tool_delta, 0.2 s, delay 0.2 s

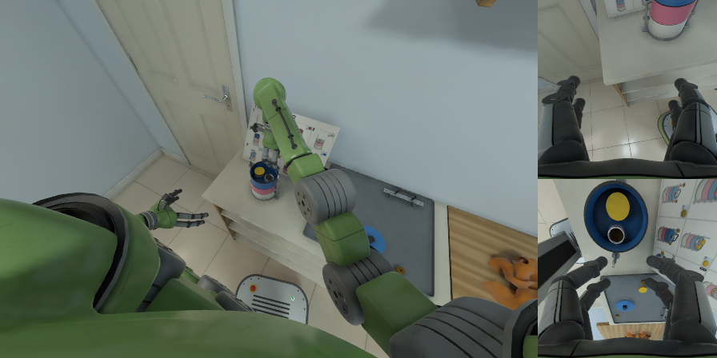R 35 524 445, 12 99 -6, 49 -1 87, 53, tips 19 -35 147, 18 35 146, -18 34 147, -18 -35 147. L -301 627 298, 39 68 62, 77 12 -62, 126, tips 18 74 147, 18 -74 147, -18 -74 147, -18 74 147. Base. Camera 761, 0 83 56, 100 0 0

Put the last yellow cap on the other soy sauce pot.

R404530539496499469503t500499500i500502500m500501500r500498500 L500500500500500500500 B500500500
